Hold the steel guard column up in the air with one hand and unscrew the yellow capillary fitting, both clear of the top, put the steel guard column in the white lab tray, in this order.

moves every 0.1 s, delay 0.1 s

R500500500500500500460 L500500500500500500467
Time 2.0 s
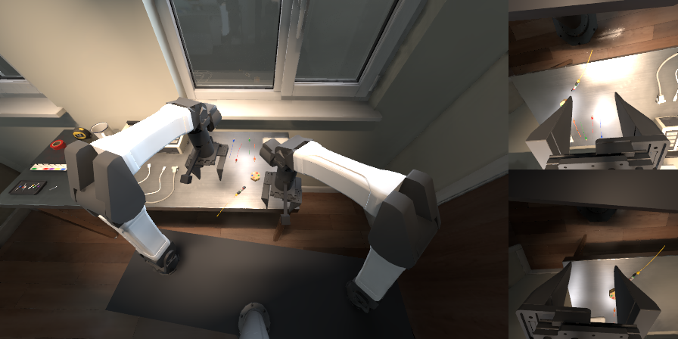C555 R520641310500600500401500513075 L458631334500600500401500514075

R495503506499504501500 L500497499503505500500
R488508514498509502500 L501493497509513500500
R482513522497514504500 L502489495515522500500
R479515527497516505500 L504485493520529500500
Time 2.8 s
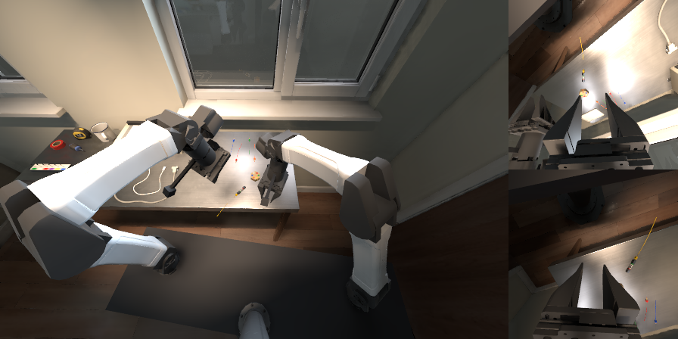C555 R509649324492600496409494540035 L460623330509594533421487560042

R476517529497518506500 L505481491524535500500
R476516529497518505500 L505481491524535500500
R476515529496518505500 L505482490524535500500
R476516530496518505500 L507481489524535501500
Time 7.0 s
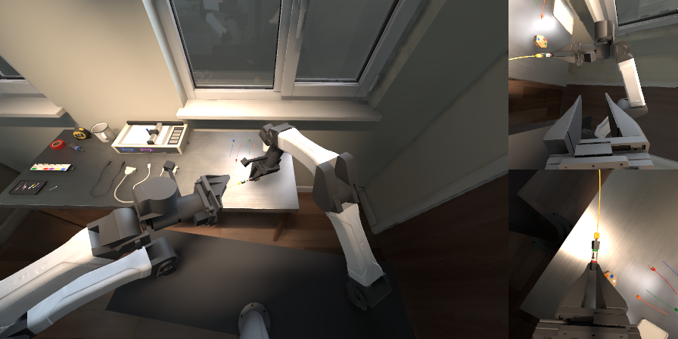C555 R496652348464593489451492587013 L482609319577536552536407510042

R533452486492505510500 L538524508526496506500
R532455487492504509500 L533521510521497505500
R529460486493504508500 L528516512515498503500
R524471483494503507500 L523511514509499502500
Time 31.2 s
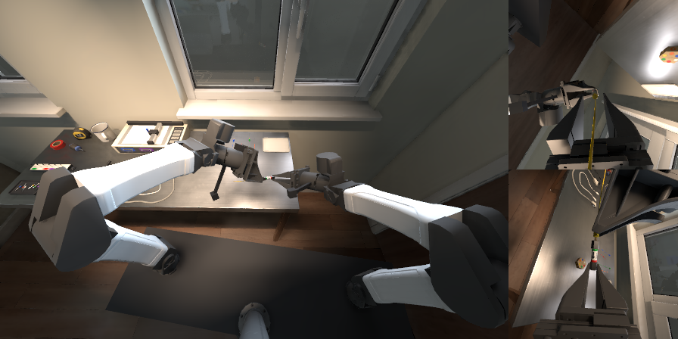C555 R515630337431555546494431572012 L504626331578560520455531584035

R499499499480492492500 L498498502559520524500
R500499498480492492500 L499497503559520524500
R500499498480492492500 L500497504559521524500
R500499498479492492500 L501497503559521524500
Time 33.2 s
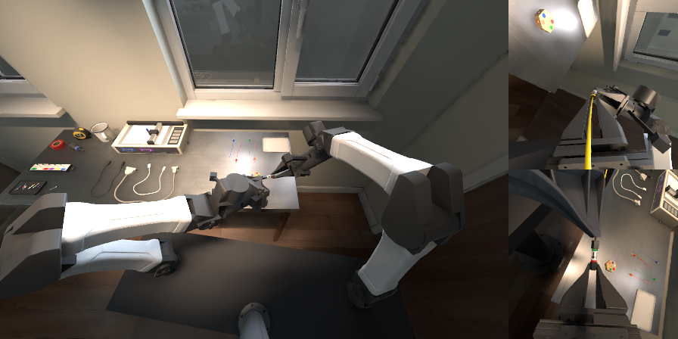C555 R515630336439579506471471591012 L504626333566544560509416553008

R500498500520508509500 L499500498442478477500
R500499500520508509500 L499501498443478477500
R501499501520509508500 L499501499442478476500
R501500501519509508500 L499502499442478477500
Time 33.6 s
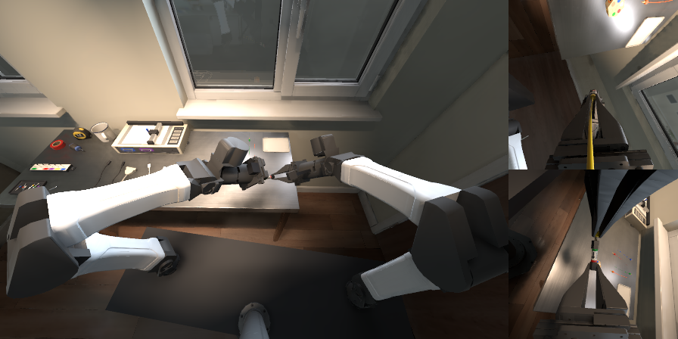C555 R514630336432566530483445582012 L505626332570561538471476593008

R501500501519509509500 L500501500442478477500
R502500501519509509500 L501501500442478477500
R502500502519510509500 L502500501442479477500
R502500502519510508500 L502500502443479476500
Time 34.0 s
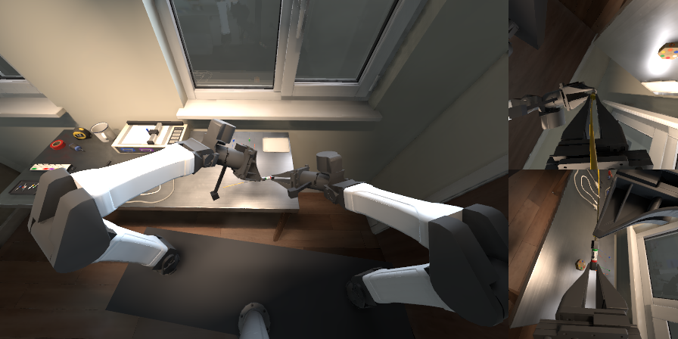C555 R514629336429547552498424565012 L505626331582556513452554569008

R502500502519509508500 L502500502443479476500
R502501502519509509500 L502500502442479476500
R502501501518509509500 L502500502444480477500
R502500501517508508500 L501499501448482479500
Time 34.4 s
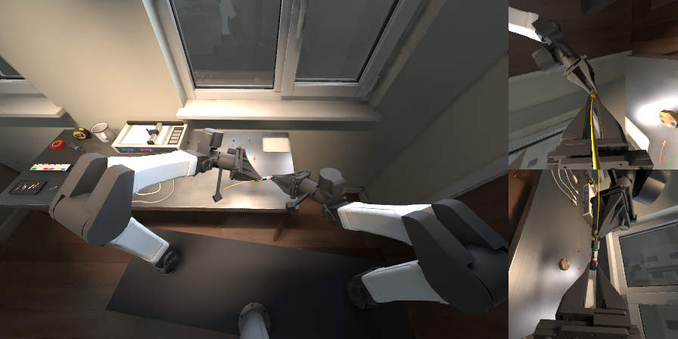C555 R514629336431524568512411544012 L506627332594533503467594499008

R501499500515507506500 L501497500457485482500
R501499500510505504500 L500497499473491488500
hold
L500499499497499498500
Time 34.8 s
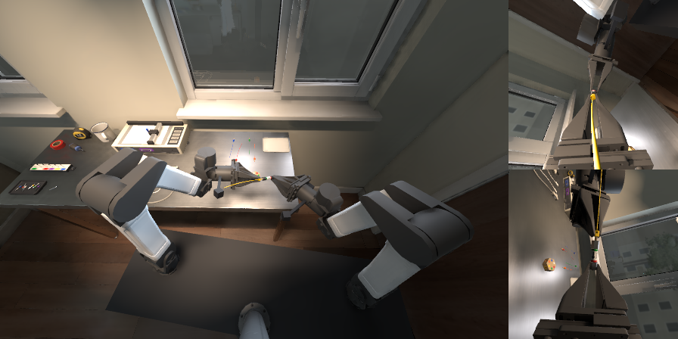C555 R515629336436504577523406524012 L506627332599514509494582443008

hold
hold
L500499499500500499516
hold
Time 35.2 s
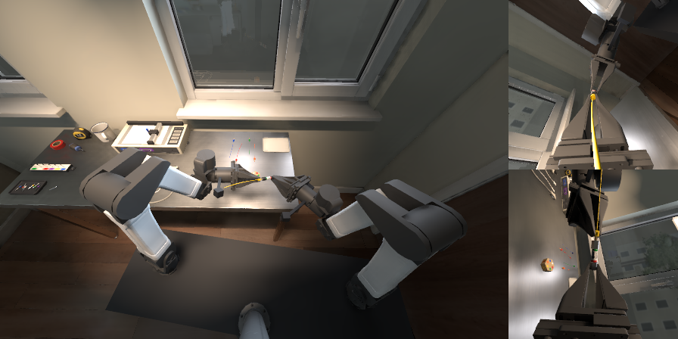C555 R515629336436503577524406523012 L506627332599513510496581441008

hold
L500500500
R500501501499500500500 L500500500502501501511
R500501501494498498500 L500500500516506507500
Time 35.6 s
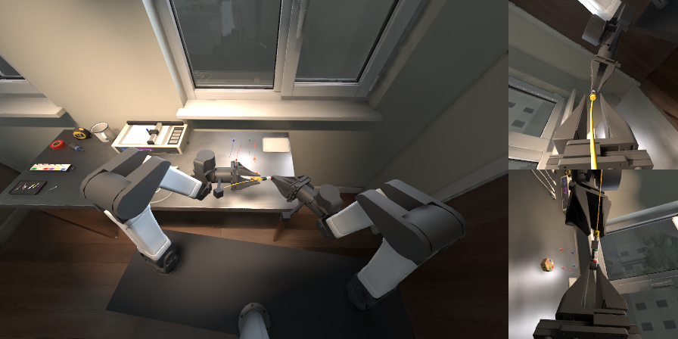C555 R515629336436503577524406523012 L506627332599512510496581441024

R500501501488496495500 L500500499533512514500
R500499500484494493500 L499499498547517519500
R500500500481493492500 L496499498554520523500
R500500499480492492500 L495498499558521524500
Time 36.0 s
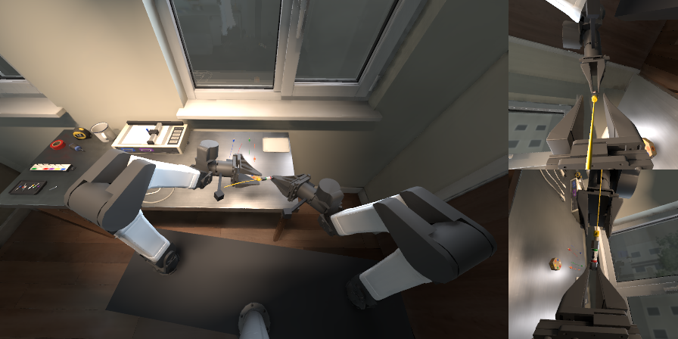C555 R515630337433519572516409539012 L506627332596527504474595483035

R500499499480492492500 L495498499558522524500
R500498499480492492500 L495498499558521524500
R500498499480492492500 L495498501559521525500
R500498499480492492500 L496498502558520525500
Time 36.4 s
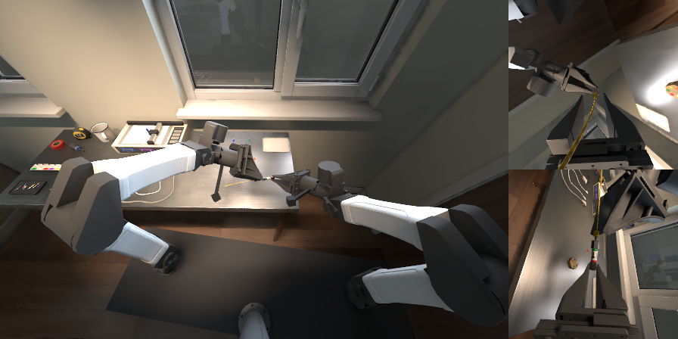C555 R515630337430542559503420560012 L505626331586550507454573550035

R500498499480492492500 L497498502558521524500
R499499499480492492500 L497497502559521524500
R499499498480492492500 L497498502558520524500
R500499499480492492500 L499498503559520524500
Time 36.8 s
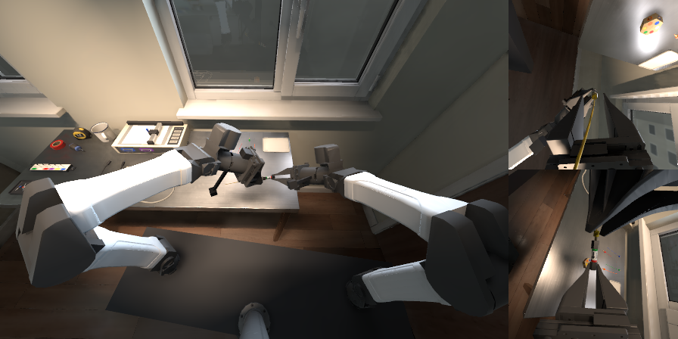C555 R515630336431562538489439579012 L504626332573562529462501592035

R500499499480492492500 L500497503559520524500
R500500499479492492500 L501497503559521524500
R499500498479492492500 L501497503558521524500
R500499499479492492500 L502497502559521524500
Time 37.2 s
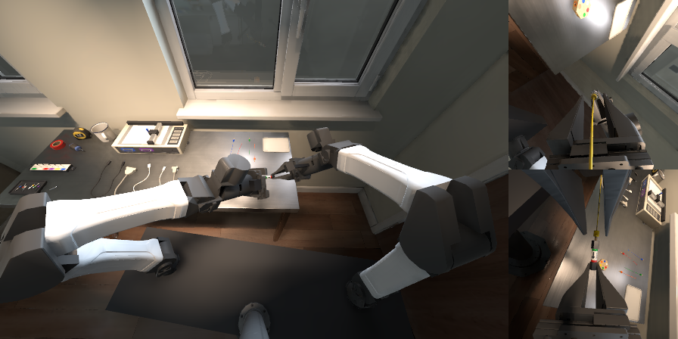C555 R515630336438578510473467590012 L504626333566548557502422563035

R500499499480492493500 L502497502557520523485
R500500499483493494500 L501497501550517520500
R500500499486494495500 L501498500541514516467
R500500499491497496500 L500498499525508509500
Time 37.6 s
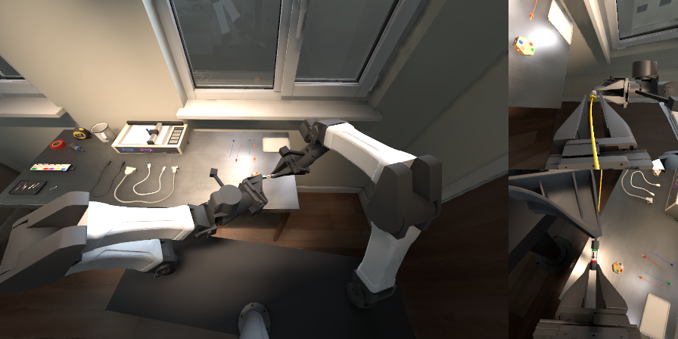C555 R515630336445582487463490592012 L504625334570527566533406503020

hold
L500498500
R501501501501500500500 L501498500499500498500
R500501501506502502500 L500498500485495493500
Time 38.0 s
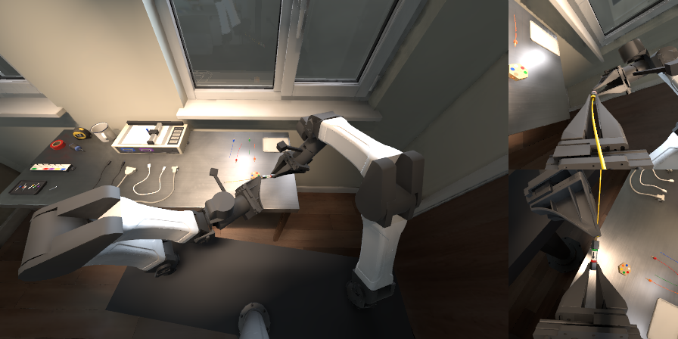C555 R515630335448583479461498592012 L504625333573519566541411481008

R500501501512504505500 L499498500468489486500
R500500501517506507500 L499497500454483480500
R500500500519507508500 L498498500447480477500
R500499500520507508500 L498498499444479476500
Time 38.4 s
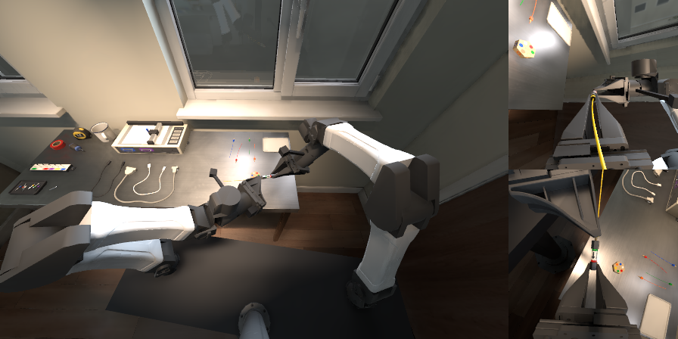C555 R515630336442581496467481592012 L504626333568535564524406526008

R500499499519507509500 L499498498443479476500
R500499500519508509500 L499499498443479476500
R500499500520508509500 L500500498443478476500
R501499501520508508500 L500500499442478476500
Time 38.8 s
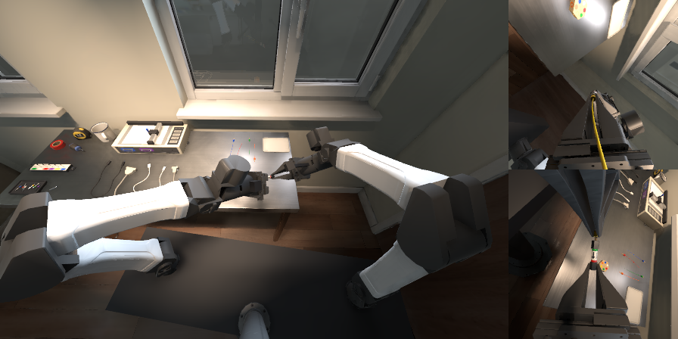C555 R514630336435574518477458588012 L504626333567555550489441580008

R501500501519508508500 L500500499443478477500
R501500501519509508500 L501500499443479477500
R501501501519509508500 L501500500443479477500
R502501501519509508500 L502500501442478476500
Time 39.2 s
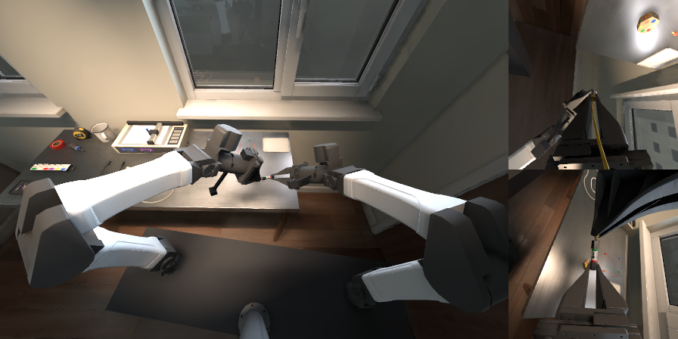C555 R514629336430558542490434575012 L504626331575562524458517589008

R502501501519509508500 L503500501442478476500
R502501500519509508500 L503499502443479476500
R502502500519509509500 L503499502443479476500
R502502501519509509500 L503499502443479476500
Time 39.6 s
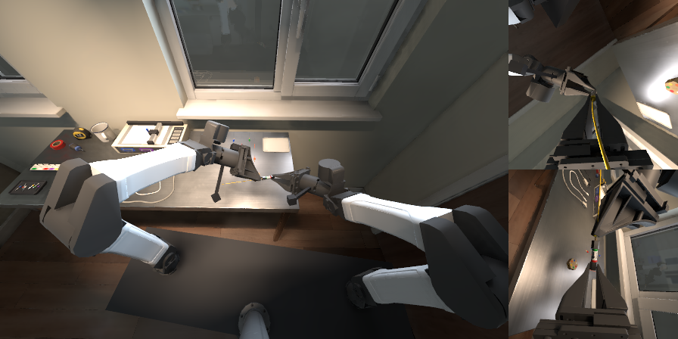C555 R514629336430536561505417555012 L505627331589546505455582537008

R501501500519508508500 L503499502444479476500
R501500500517508508500 L502498501449482478500
R501500500515506507500 L501498501457485481500
R501499499509504505500 L499497500473491488500
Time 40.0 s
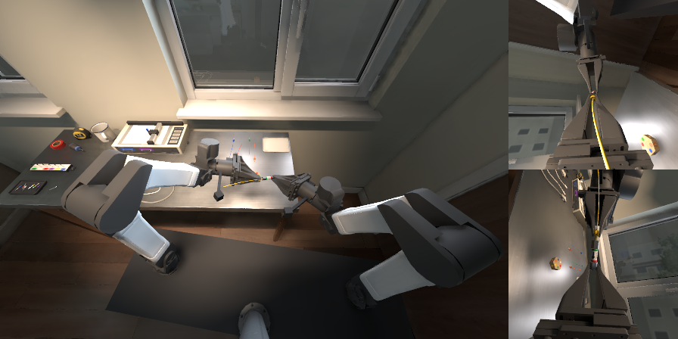C555 R515629337434512574519407532012 L507627332598521506483591462008

L498497499
R500499500 L495497498
L493498497
L491496495
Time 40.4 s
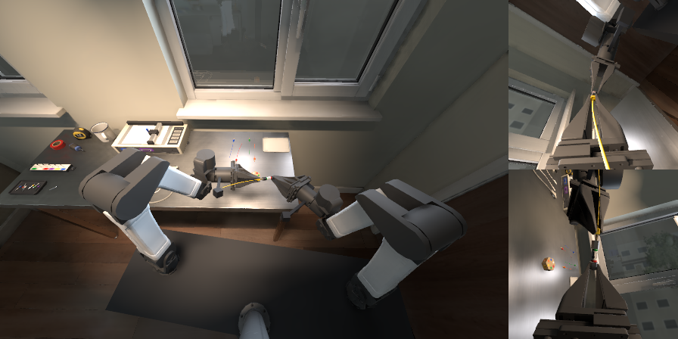C555 R515630336436504577524406524012 L505626332599513510495581441008

L492496495
L494498496
hold
hold
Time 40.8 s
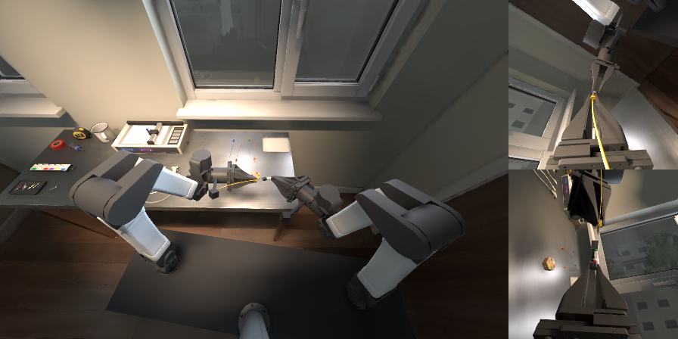C555 R515630336436504577523406525012 L503625330599512510496581441008

hold
R504503512497502499500 L496506501507504504500
R508509525493504496500 L492512503516507509500
R512514537488506494500 L489518506524511513500
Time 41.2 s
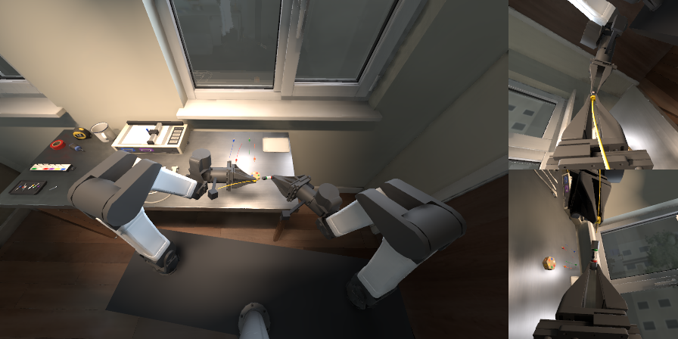C555 R516631341438509578522407528012 L502627331598517508490585449008

R515517544486508493500 L487522507528513515500
R517519550484509492500 L485525508532515517500
R518521554483509491500 L483526508534516519500
R520523557482509490500 L482528510535516520500
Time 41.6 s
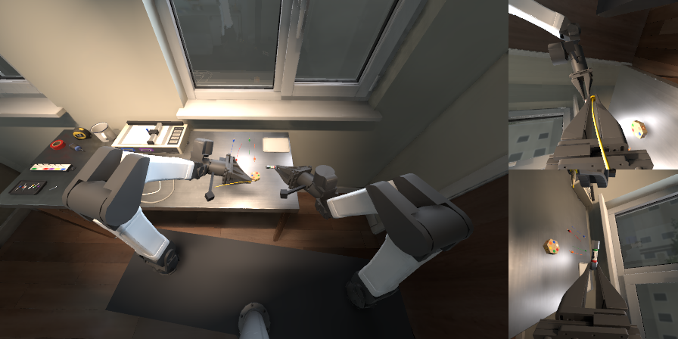C555 R522638358449531580517412544012 L496636334593536501464593489008

R522525558482510490500 L482529511536516520500
R522524557482510490500 L482529512536517520500
R522524558481510490500 L482528513537516521500
R521523557481510490500 L482528513536516521500
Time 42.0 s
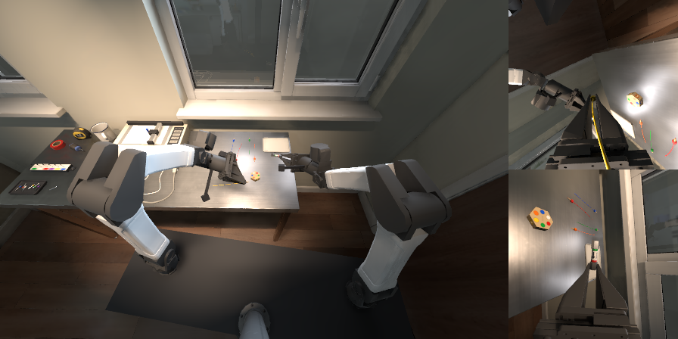C555 R529647380464555575513423562012 L490647338581558504445574539008

R521523557481510490500 L483528513537516521500
R520525556483509491500 L482528513536516520500
R517526553484508492500 L483527514536516519500
R510529547488506494500 L485528513533515518500
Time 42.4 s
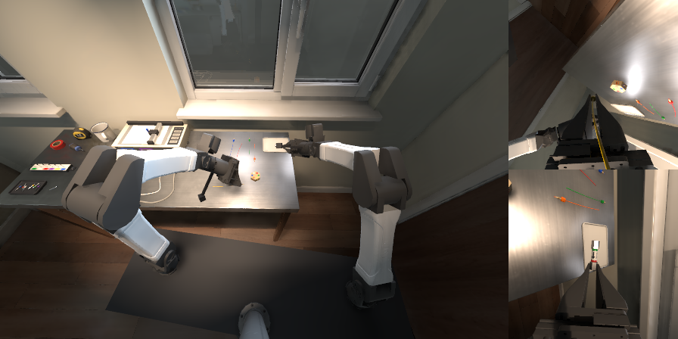C555 R536656401479574564513437577012 L483657343566572519443532576008

R504530540492504496500 L487531512529513516500
R500529531 L491533508519508510500
R497526525498502499500 L495533505511504505500
R497520518 L498527502
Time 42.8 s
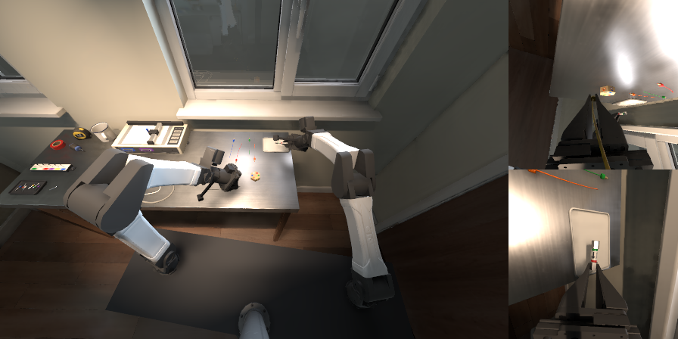C555 R536665413484579560513442580012 L480668345559575531450503587008

R499515514 L499521501
R499509508 L499515501
R499505503 L499510501
hold
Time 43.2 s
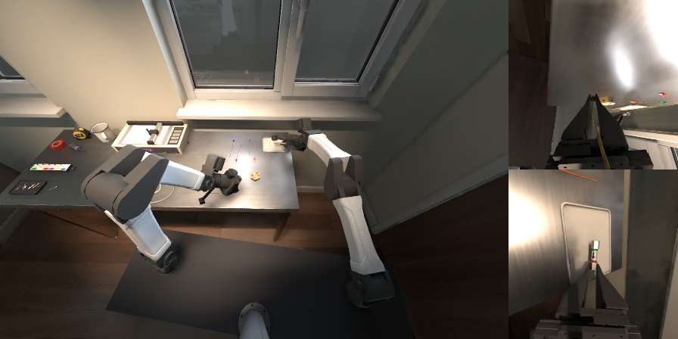C555 R536670417485579559513442580012 L480675346558574533451501587008

hold
hold
R501507501 L500503501
R501512501 L500506501
R500514502 L499508501
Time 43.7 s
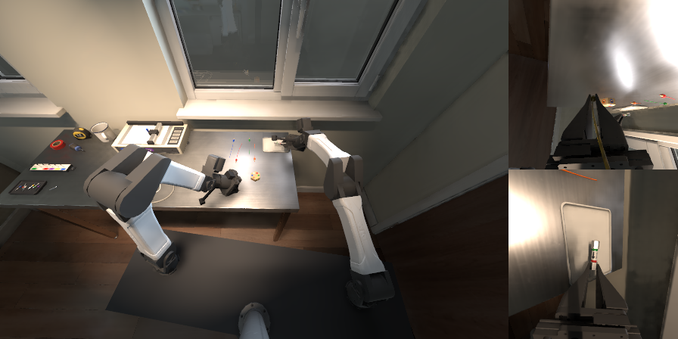C555 R536670417485579559513442581012 L480676346558574533451501587008

R500513502 L499507501
R500511502 L500507500
R501507503 L500507501
R500505502 L500505501
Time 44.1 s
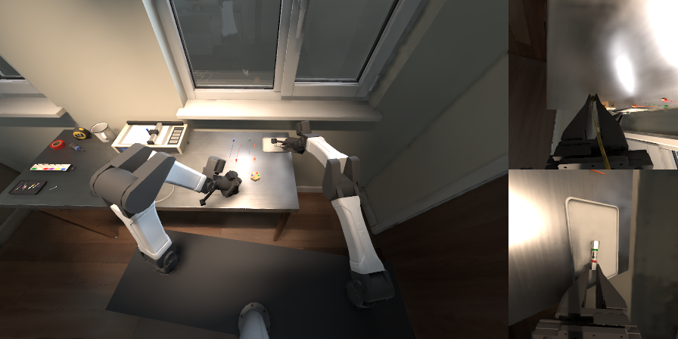C555 R536675417485580559513443581012 L480678346558574533451501587008

hold
hold
hold
R500501501500500500510 L498502499500500501510
R500501501500500500505 L498502499500500501508
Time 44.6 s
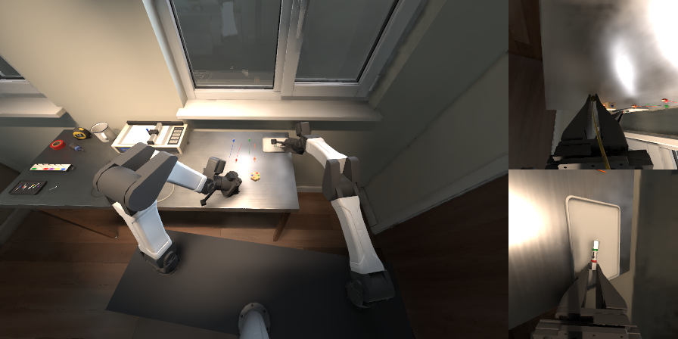C555 R536676417485579559513442581012 L480679346559574533451500587008

hold
R501504498499500500500
R501502498 L499501500
R499497494 L499495500
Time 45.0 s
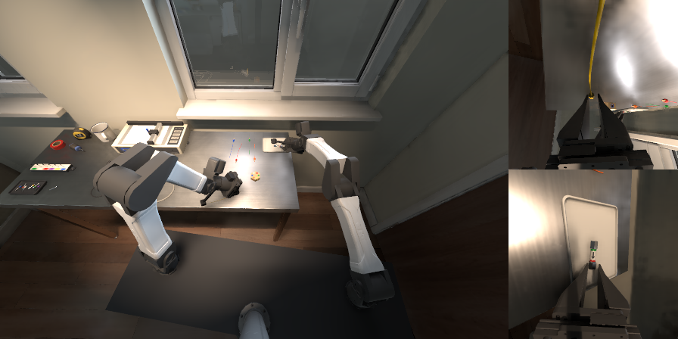C555 R536676418485579560513442580017 L480679346559574533451500587016

R499490489499500500509 L498488500499500501510
R501479483 L499477500500500501500
R502470478499500500510 L500468500500500501510
R503464475 L499463501
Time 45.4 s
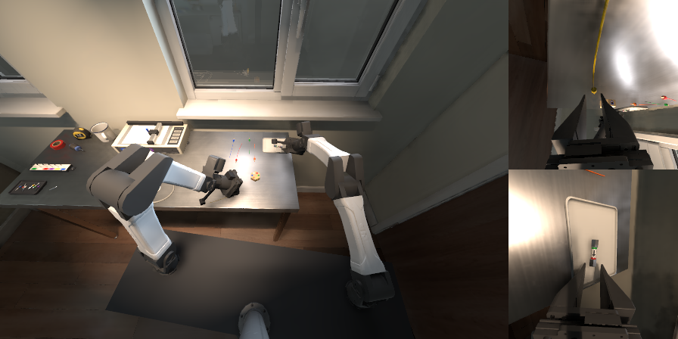C555 R536671413485579559513442581035 L480673346558574533451500587035

R504461475501500500509 L499461500500500501509
R504466479 L499465500
R503473483 L499473500
R502483490 L499484500
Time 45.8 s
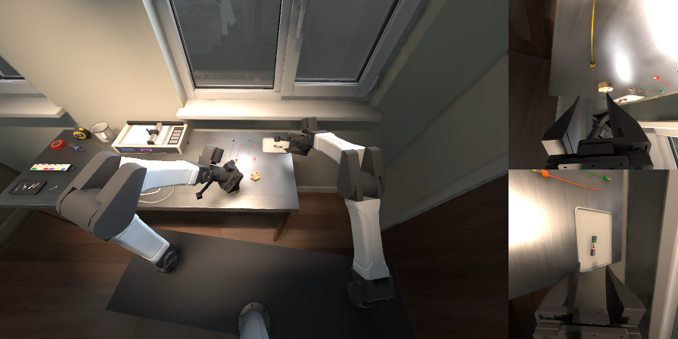C555 R537660406485579559513442581045 L480661346558574533451500587045

hold
hold
hold
hold
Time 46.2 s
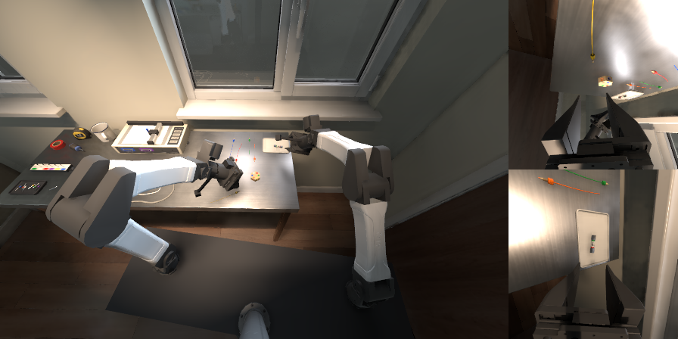C555 R538656403485579559513442580045 L480658346558575532451500587045

hold
hold
hold
hold
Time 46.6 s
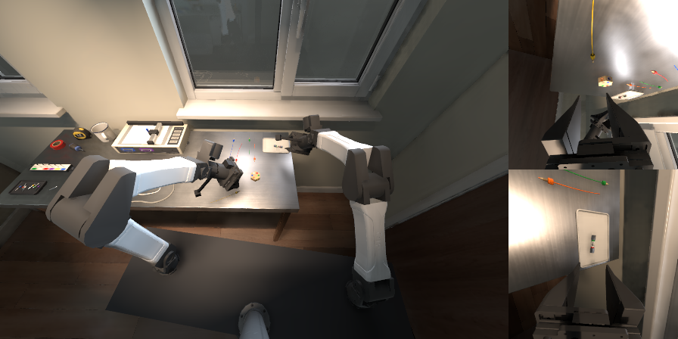C555 R538656403485579559513442580045 L480658346558575533451500587045

hold
hold
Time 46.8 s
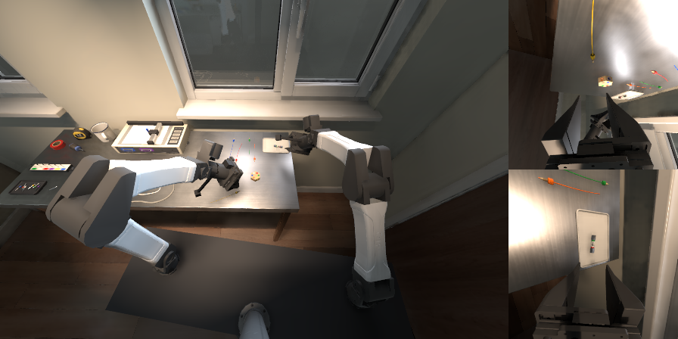C555 R538656403485579559513442580045 L480658346558575533451500587045

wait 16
L499499500
done
